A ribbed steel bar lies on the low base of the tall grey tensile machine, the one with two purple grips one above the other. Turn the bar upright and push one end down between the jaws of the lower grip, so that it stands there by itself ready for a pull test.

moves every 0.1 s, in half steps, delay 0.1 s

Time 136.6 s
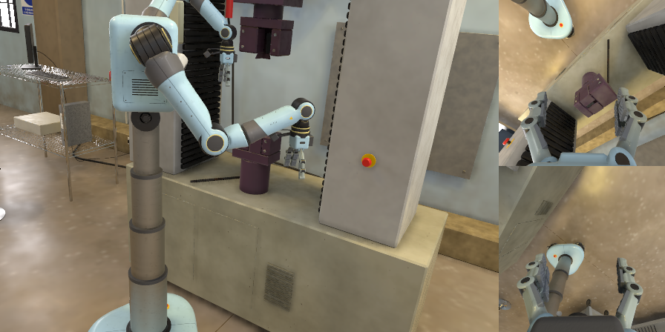C519 R549623596500600500522500403104e476593579 L476574738499600500478500598104e415467751

hold
R500502500
R500508500e500506500 L499506498e500506500
R500514500e500514500 L499514498e500514500
R500520500e500522500 L499520498e498522501
R500526500e500528500 L500526500e498528501
R500532500e500536500 L498532501e498534501
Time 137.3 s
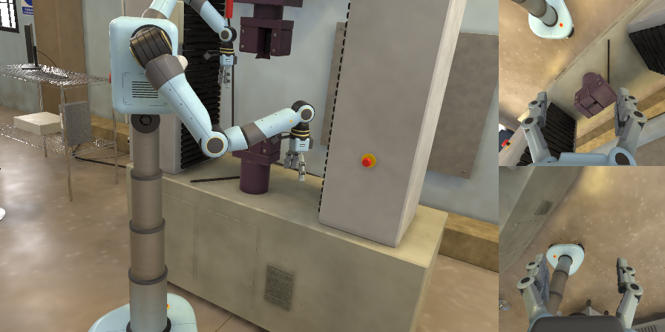C519 R549626596500600500522500403104e476595579 L476577738499600500478500598104e415470751

R498538501e500542500 L498538501e498540501
R498544501e497544499 L500544500e500544500
R499550498e497546499 L500550500e505546502
R499554498e496546497 L500554500e505548502
R500552500e497546499 L499550498e504546503
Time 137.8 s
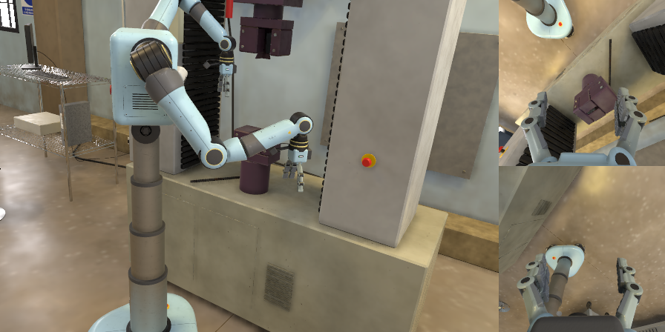C519 R549637596500600500522500403104e475605579 L476588738499600500478500598104e415480751

R500544500e498544501 L499544498e500544500
R500540500e500544500 L498540501e498542501
R499542498e500544500 L498540501e498544501
R500544500e500544500 L500542500e498544501
R498546501e500546500 L499544498e500544500
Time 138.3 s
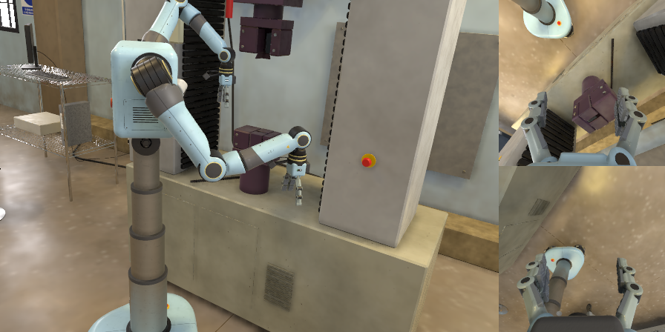C519 R549649596500600500522500403104e475617578 L476600738499600500478500598104e416492751

R498546501e498546501 L499544498e501544502
R497544499e500544500 L500542500e500544500
R499542498e502544499 L500540500e498542501
R499546498e500544500 L500542500e499544503
R499546498e500544500 L499542498e499544503
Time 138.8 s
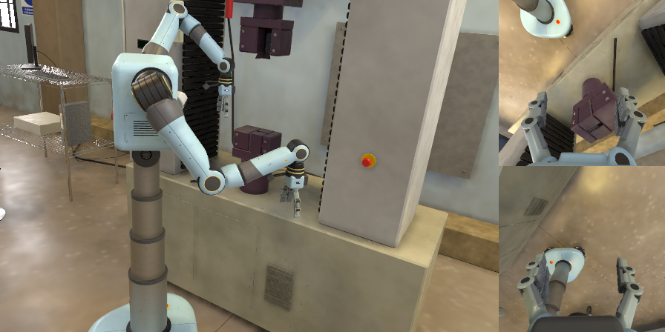C519 R549662596499600500522500403104e475631578 L476612738499600500478500598104e416506752

R497546499499500503500e500544500 L500542500e499544503
R497544499e503544501 L500540500e498544501
R498548501e500546500 L500544500e499546503
R498548501e498546501 L497544499e499546503
R497548499e500544500 L497542499e499544503
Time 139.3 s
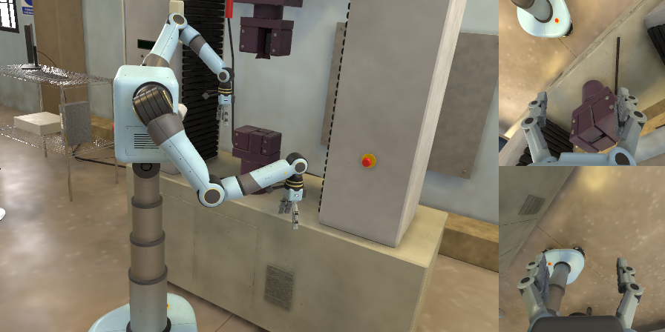C519 R548673596498600500522500403104e475640578 L476623738499600500478500598104e416515752

R497546499501500502500e500544500 L500540500e499542503
R497546499e502544499 L500540500e499544503
R497546499e500544500 L500540500e499546503
R497546499498500501500e500544500 L497540499e499544503
R497548499e501544502 L497540499e499544503
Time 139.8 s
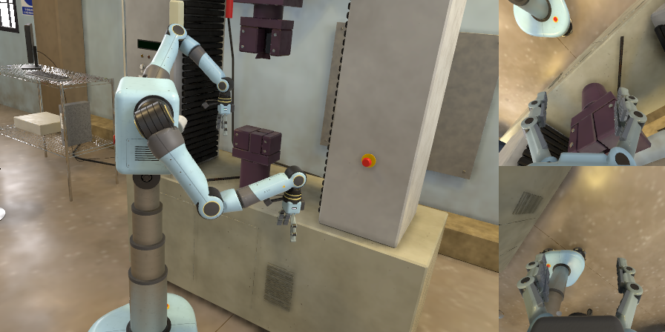C519 R548686596497600500522500403104e475652578 L476634738499600500478500598104e415527753

R497550499499500503500e500544500 L500544500e500546504
R497550499e500546500 L500542500e500546504
R497552499e499546498 L500542500e500546504
R496548500501500502500e500546500 L499540498e498546505
R495550498499500503500e500546500 L500542500e498548505
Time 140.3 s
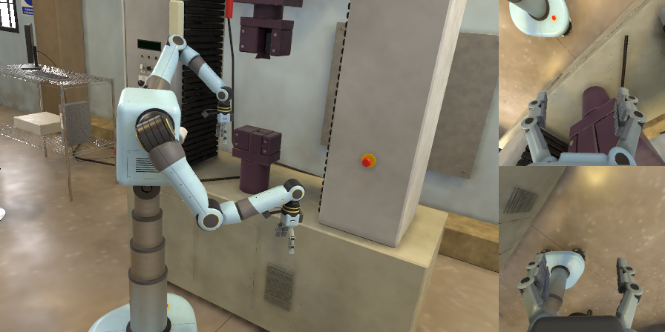C519 R547699595496600499522500403104e475664578 L476645738499600500478500598104e415539754

R496550497499500503500e500546500 L500542500e498548505
R496552500e500546500 L498540501e498548505
R496550500499500503500e500546500 L497538499e498546505
R495552498e500546500 L499540498e498548505
R495552498499500503500e500548500 L500542500e499550507
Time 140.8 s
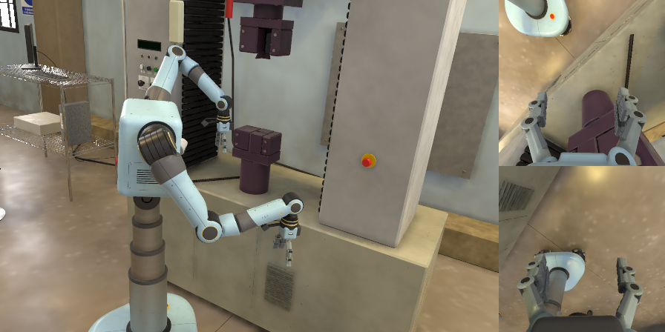C519 R546712595493600498522500403104e475675578 L476655738499600500478500598104e414551756

R495556498e499548498 L500544500e497552508
R496554500499500503500e500548500 L498542501e497550508
R495554498499500503500e500546500 L497540499e497550508
R495552498499500503500e500546500 L500538500e495550509
R495550498499500503500e500546500 L500536500e493550508
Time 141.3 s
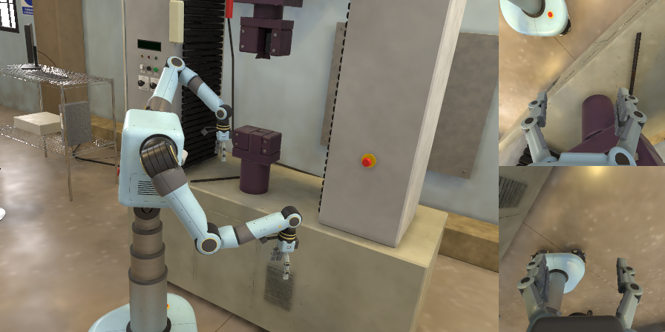C519 R545727595491600498522500403104e474688578 L476666738499600500478500598104e413564758

R495542498499500503500e502546499 L500530500e490550507
R496532500501500502500e502540499 L497524499e490544507
R497522499501500502500e502528499 L497516499e494530505
R497512499e500512500 L500510500e499516503
L500504500
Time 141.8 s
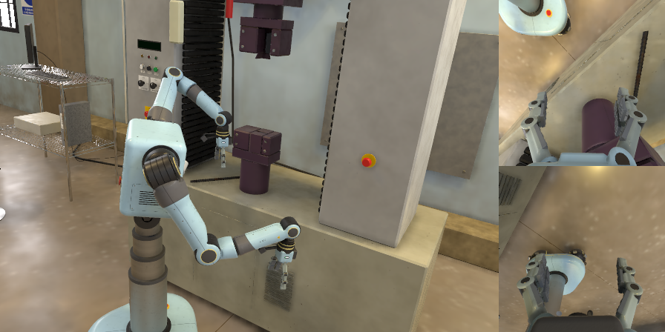C519 R544737595489599498522500403104e475698578 L476674738500600500478500598104e411576760

hold
R500502500
hold
hold
E496496
E479477
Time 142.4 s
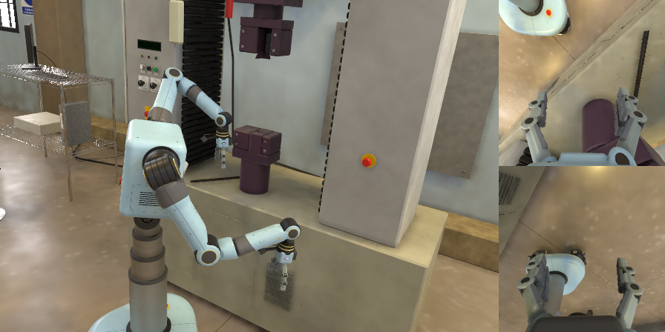C519 R544737595489599498522500403104e475698578 L476674738499600500478500598104e411576760

E449446
E416411
E389383
E376369
E379372
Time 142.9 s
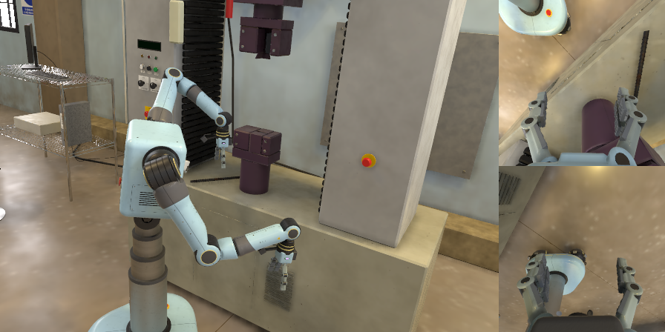C519 R544737595489599498522500403104e475698578 L476674738499600500478500598104e411576760

E399393
E432427
hold
hold
hold
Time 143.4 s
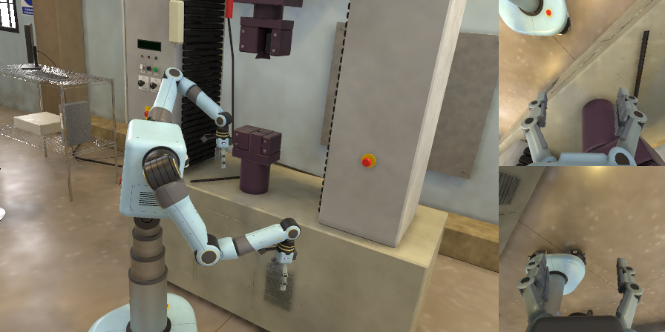C519 R544737595489599498522500403104e475698578 L476674738499600500478500598104e411576760

hold
hold
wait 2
E512509
E538528
E572553
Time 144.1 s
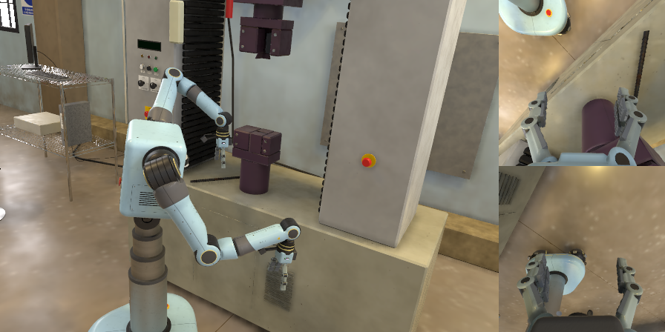C519 R544737595489599498522500403104e475698578 L476674738499600500478500598104e411576760

E603575
E620588
E619587
E599572
E565547
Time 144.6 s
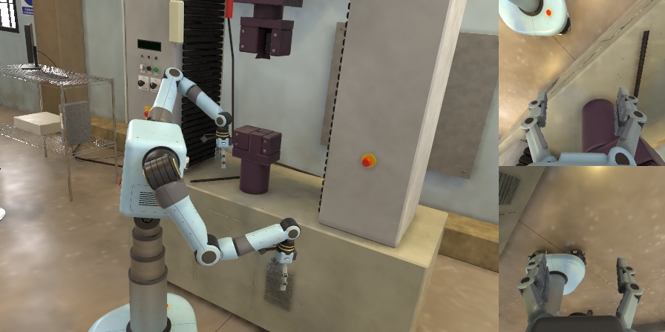C519 R544737595489599498522500403104e475698578 L476674738499600500478500598104e411576760

hold
hold
hold
hold
hold
hold
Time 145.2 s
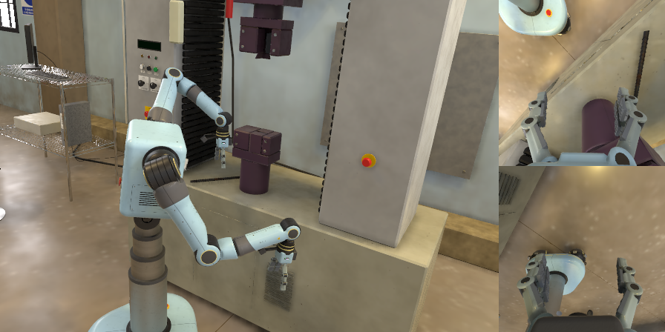C519 R544737595489599498522500403104e475698578 L476674738499600500478500598104e411576760

L474514503498498508460
L448530507494498517460
L428546512492496526460
L417554513493496532460
L413560513496498537461
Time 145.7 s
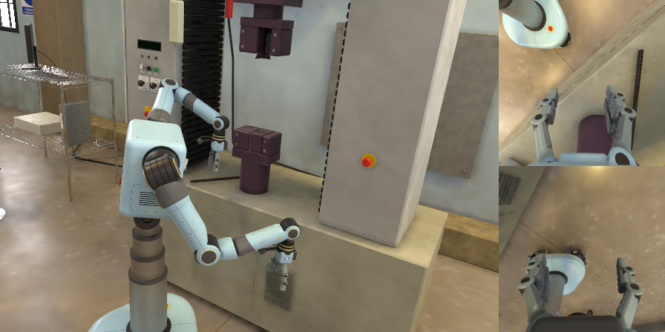C519 R544737595489599498522500403104e475698578 L465681739487599495476501597070e405591767

L410564515500498539500
L409566518501498541500
L410564524501498541500
L415558537500496539500
L420550549497492539500
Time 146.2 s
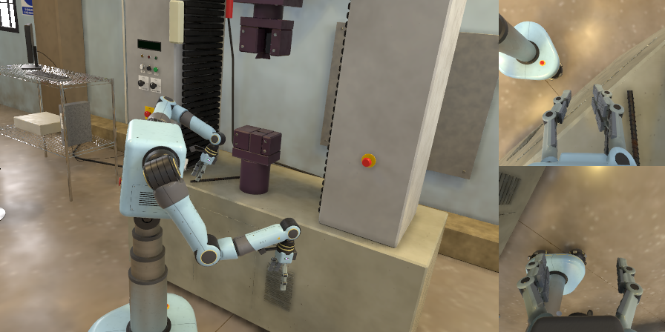C519 R544737595489599498522500403104e475698578 L443698744454589493475495597038e401614772

L431542565495488535500
L448532581495484528500
L487516593494482510500
L521504596495482491500
L554490589499488475500
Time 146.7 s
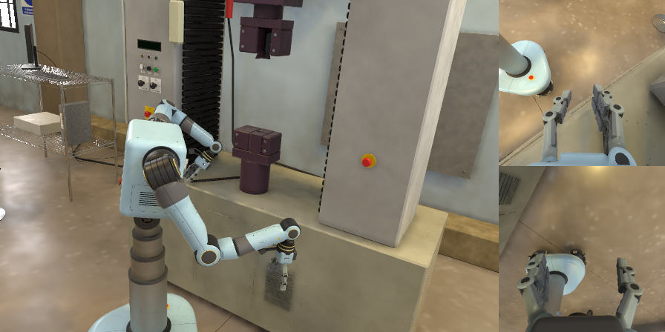C519 R544737595489599498522500403104e475698578 L433706766441578479461495592038e401618773

L574484575503494466500
L584478565506498462500
L588474560510500462500
L592474560512500461500
L596476558515502461500
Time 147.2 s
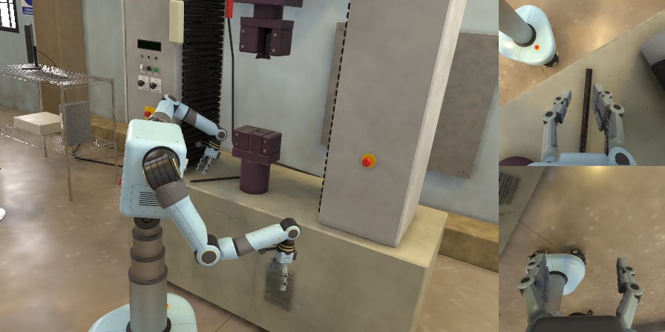C519 R544737595489599498522500403104e475698578 L454701783468593481458504591038e405609772

L599482556517502465500
L601490550519504468500
L594496543518504471500
L583500535515504475500
L566500526514502480500
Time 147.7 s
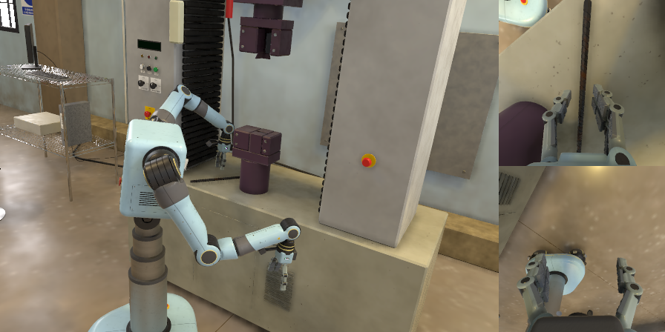C519 R544737595489599498522500403104e475698578 L475699794491599494461502592038e419598769

L550500519510500485500
L529498511506500490500
L512498505
hold
hold
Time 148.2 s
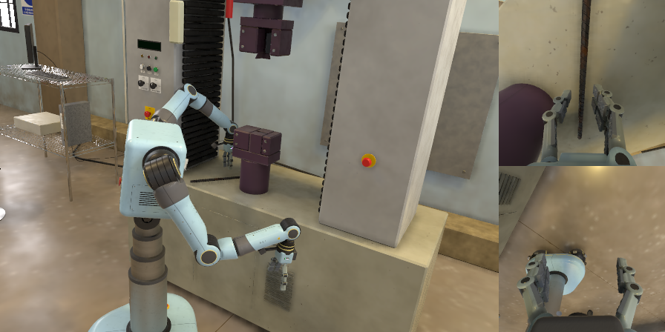C519 R544737595489599498522500403104e475698578 L484700797500600500462500593038e427596767

L500520500
L502542499
L502556499502500499500
L502554499
L499550498
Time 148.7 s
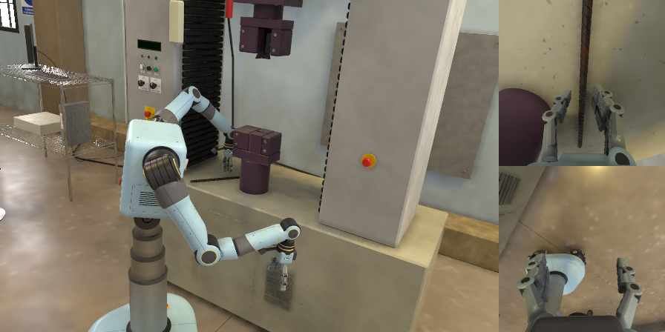C519 R544737595489599498522500403104e475698578 L484708797500600500462500593038e432598766

L500544500
L500534500
L500524500
L500514500
L500510500500500500490
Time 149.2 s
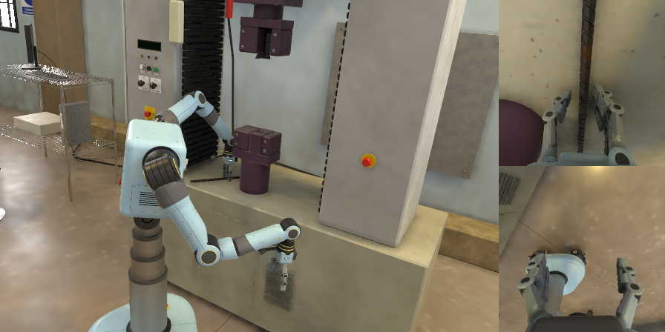C519 R544737594489599498522500403104e475698578 L484717797500600500462500593038e438602765

L500512500500500500490
L500512500499500498490
L499512503502500499468
hold
hold
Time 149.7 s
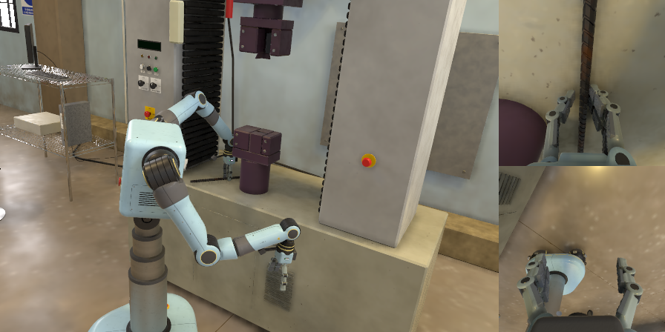C519 R544737594489599498522500403104e475698578 L485717796500600500462500593020e439602765

hold
hold
hold
hold
L497500506
L496486509
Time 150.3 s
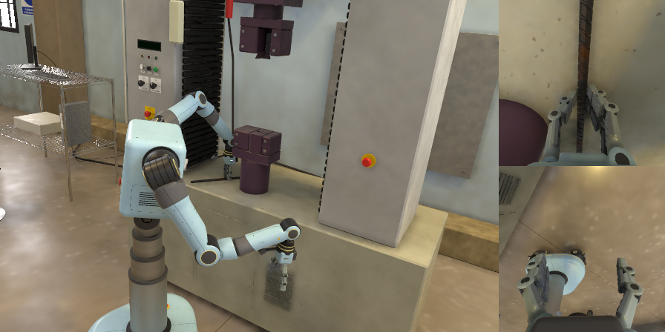C519 R544738594489599498522500403104e475698578 L485717796500600500462499593015e439602765

L495464512
L494442510
L495428507
R499500498 L495434507
L498446508
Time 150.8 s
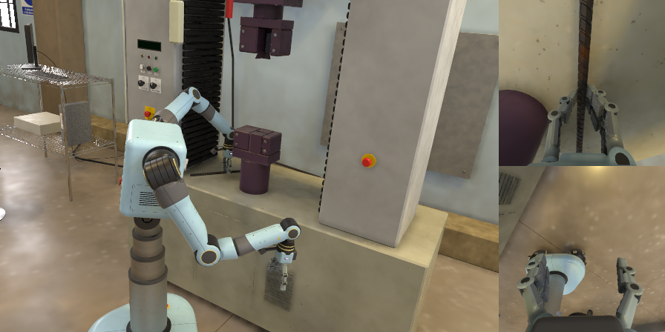C519 R544737595489599498522500403104e475698578 L483707799500600501462499593015e431599767

L499462505
L499480503
L497490499
R499500498
hold
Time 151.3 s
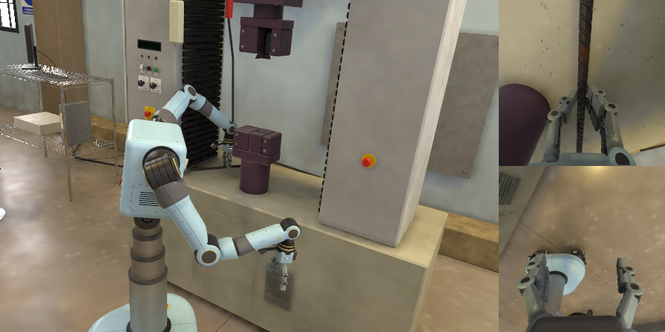C519 R544737595489599498522500403104e475698578 L483701800500600501462499593015e426597767

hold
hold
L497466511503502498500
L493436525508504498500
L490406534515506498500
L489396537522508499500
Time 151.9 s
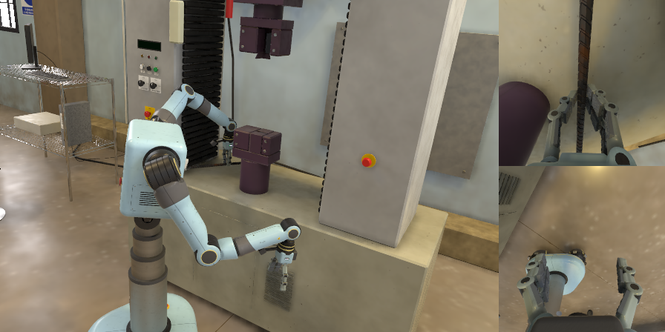C519 R544738595489599498522500403104e475698578 L482695803501600503464497593015e422596768

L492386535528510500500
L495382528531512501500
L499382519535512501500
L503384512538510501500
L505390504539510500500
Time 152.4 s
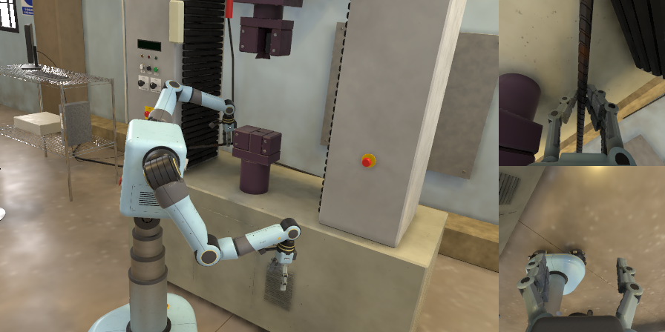C519 R544738595489599498522500403104e475698578 L481667811502596527473474593015e407593768

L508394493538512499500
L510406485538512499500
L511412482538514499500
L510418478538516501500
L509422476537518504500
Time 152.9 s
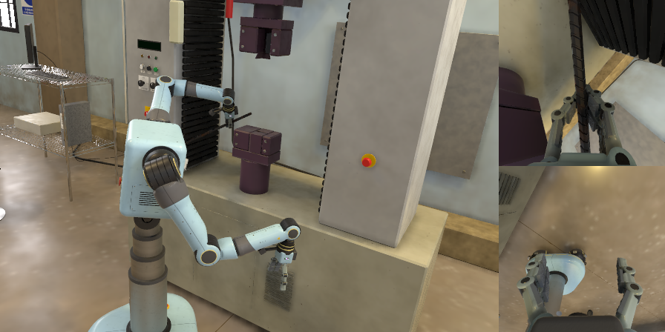C519 R544738595489599498522500403104e475698578 L484640809509579561482441579000e399586765

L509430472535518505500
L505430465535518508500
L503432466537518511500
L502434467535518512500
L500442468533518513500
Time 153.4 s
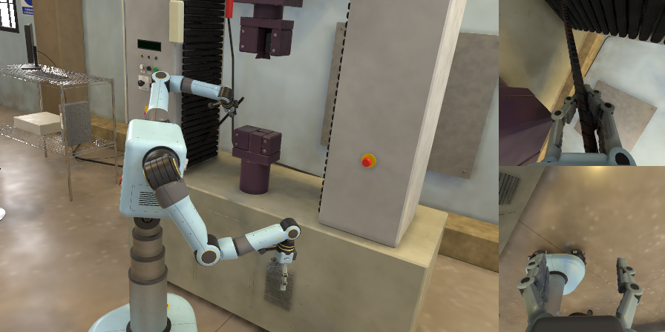C519 R544737595489599497522500403104e475698578 L486624802517559579495420560000e397581762

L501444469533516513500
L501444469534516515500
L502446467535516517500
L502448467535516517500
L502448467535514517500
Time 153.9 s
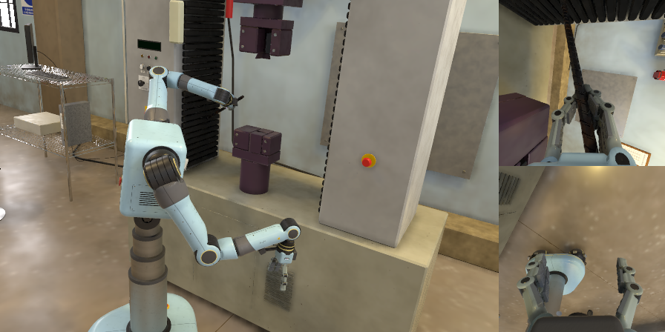C519 R544738595489599498522500403104e475698578 L487610794525535590513407533000e395575758

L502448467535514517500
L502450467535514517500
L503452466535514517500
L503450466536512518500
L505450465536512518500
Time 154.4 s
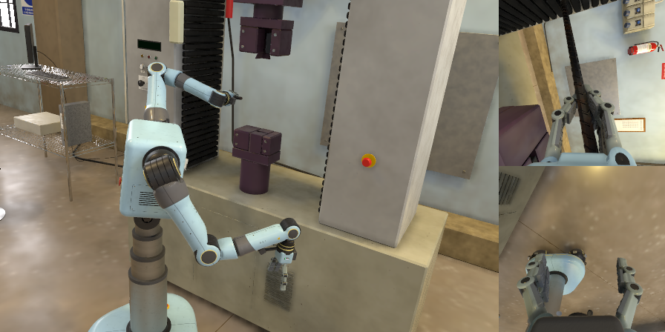C519 R544737595489599497522500403104e475698578 L488597785535509593530405498000e394569753

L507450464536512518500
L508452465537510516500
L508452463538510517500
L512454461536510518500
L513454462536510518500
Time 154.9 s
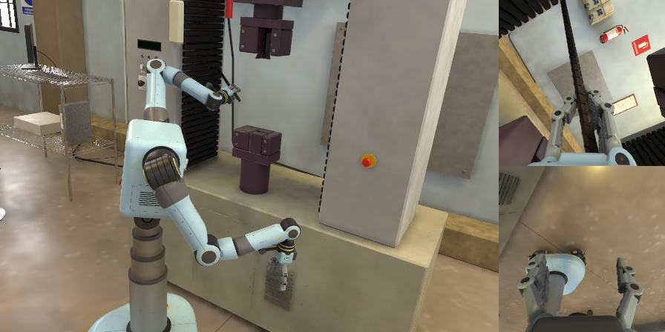C519 R544738595489599498522500403104e475698578 L490586776543488589541414468000e394566751

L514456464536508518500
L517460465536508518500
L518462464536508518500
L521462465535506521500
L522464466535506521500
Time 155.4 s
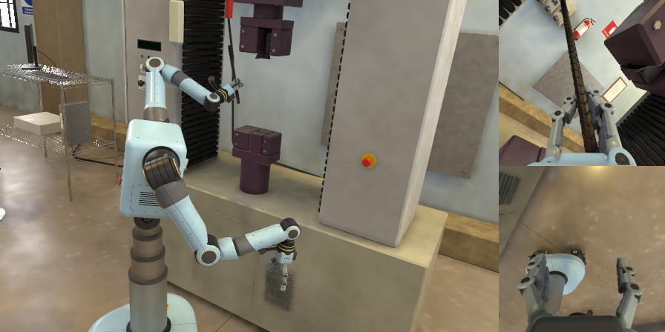C519 R544737595489599498522500403104e475698578 L494576767554469578550436441000e394564749

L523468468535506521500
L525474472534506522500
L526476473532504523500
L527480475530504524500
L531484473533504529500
